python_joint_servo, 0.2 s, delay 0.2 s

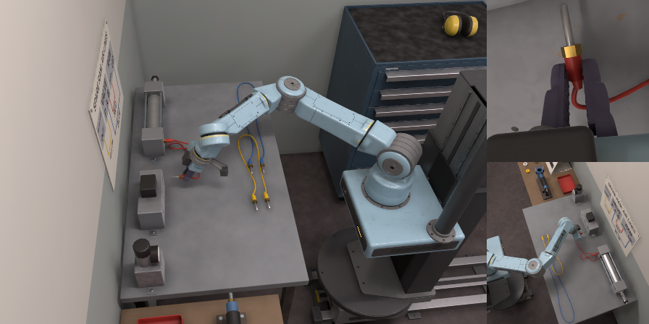R joints 41 77 92 84 -124 87 21, 736 -31 61, 48 -1 -88, 0 -100 1, 12. Torso joints 453. Camera 693 921 1143, -10 -67 -73, -99 12 2
arm.servo_j([0.707, 1.351, 1.602, 1.468, -2.156, 1.514, 0.372])
arm.gripper.move(0.012)
torso.move(0.453)

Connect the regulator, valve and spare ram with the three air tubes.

arm.servo_j([0.651, 1.369, 1.594, 1.414, -2.181, 1.524, 0.368])
arm.gripper.move(0.000)
